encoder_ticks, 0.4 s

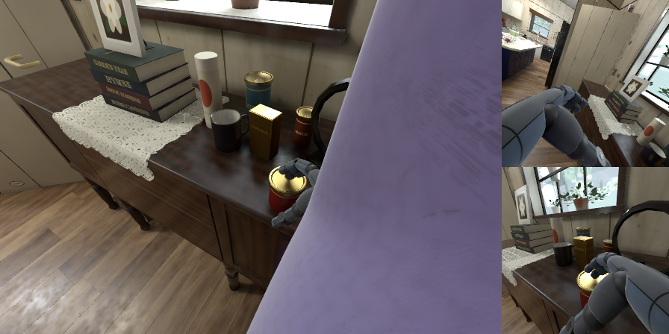R joints -41 29 -27 128 120 70 -35, 233 -293 87, 70 11 -71, 26 -96 11, 83, tips 17 -11 104, 26 94 106, 7 94 105. L joints 4 27 -16 131 44 -54 64, 402 102 293, 9 -90 -43, -100 -10 0, 83, tips 17 11 104, 26 -92 107, 7 -92 107. Torso joints 625. Camera 172 -69 383, 35 -61 -71, -87 -50 0
1577,2379,1746,3507,3411,2840,1650,83,17,-11,104,26,94,106,7,94,105,2099,2357,1865,3538,2545,1438,2776,83,17,11,104,26,-92,107,7,-92,107,625

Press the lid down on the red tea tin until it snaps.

1582,2379,1749,3486,3429,2827,1664,83,17,-11,104,26,92,106,7,89,107,2101,2356,1863,3537,2543,1435,2777,83,17,11,104,26,-92,107,7,-92,107,625
